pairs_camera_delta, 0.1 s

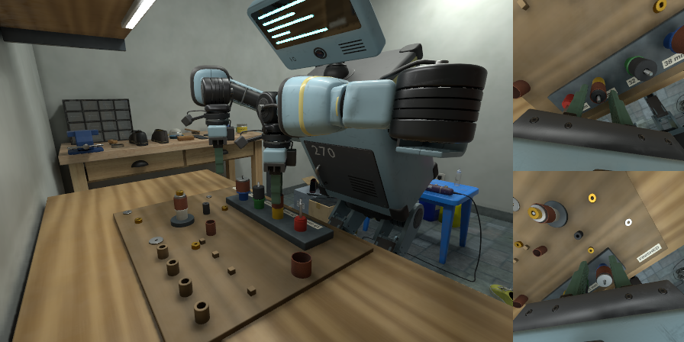R -105 -11 745, 2 96 26, -13 -26 96, 38. L 50 59 636, 2 97 26, 18 -26 95, 39. Base. Camera 308, -3 -97 -25

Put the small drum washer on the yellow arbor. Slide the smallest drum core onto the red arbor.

R: position x=-51 y=+12 z=-3 rotation rx=-0.1 ry=+0.0 rz=+0.1 | L: position x=-1 y=-24 z=-6 rotation rx=-0.1 ry=+0.0 rz=+0.1
